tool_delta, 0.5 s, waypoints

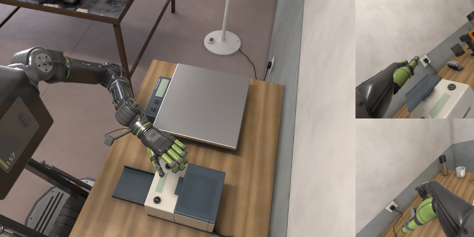R -168 587 69, 84 48 26, 27 5 -96, 96, tips 15 -12 123, 21 106 124, 4 106 125, -13 107 122, -28 104 102. L -22 830 401, 47 74 -47, -54 67 52, 0, tips 64 -96 80, 23 -80 105, 5 -83 111, -13 -78 106, -31 -68 91. Camera 1003, -1 81 58, 100 1 0

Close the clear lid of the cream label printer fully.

R500500500500500500500 L468488431507500501500t499500500i500500500m500499500r500500500l500500500
